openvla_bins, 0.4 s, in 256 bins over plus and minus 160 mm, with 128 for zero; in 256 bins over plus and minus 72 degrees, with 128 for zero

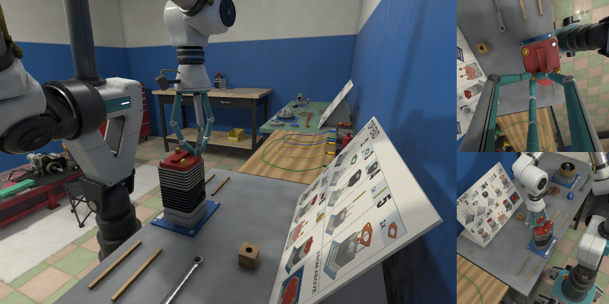R -79 -2 577, 1 93 36, -37 -33 87, 4, tips 0 -9 198, 6 5 199, -8 4 198. Camera 392, -2 -93 -36

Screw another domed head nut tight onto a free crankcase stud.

128 125 126 127 53 99 15 128 124 129 132 131 129 125 130 129
